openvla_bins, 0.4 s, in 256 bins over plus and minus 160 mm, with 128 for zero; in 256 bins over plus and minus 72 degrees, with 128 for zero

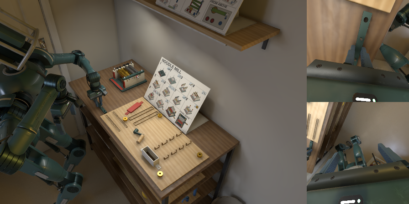R -365 85 1034, 0 76 66, -13 65 -75, 110. L -353 13 1568, 0 76 65, -80 39 -45, 18. Base. Camera 1854, 0 -76 -65

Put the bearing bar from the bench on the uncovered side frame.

128 128 128 128 128 128 255 129 119 124 128 127 127 0 128 128 128
